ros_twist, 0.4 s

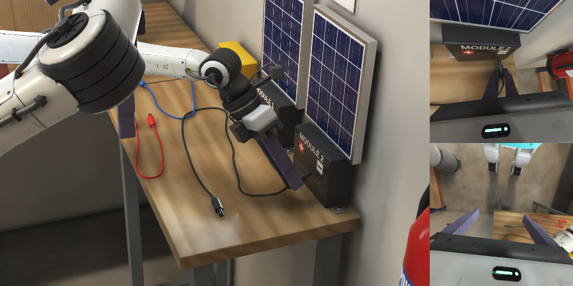R 373 3 285, 0 0 -100, 0 100 0, 128. L 699 60 54, 46 -34 -82, 5 -91 40, 15. Camera 260 -918 767, 24 83 -51, 96 -27 1

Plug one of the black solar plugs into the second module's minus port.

right_twist: {linear: {x: 0.000, y: 0.000, z: 0.000}, angular: {x: 0.00, y: 0.00, z: 0.00}}
right_gripper: {position: 0.128}
left_twist: {linear: {x: 0.000, y: 0.000, z: 0.000}, angular: {x: 0.00, y: 0.00, z: 0.00}}
left_gripper: {position: 0.000}
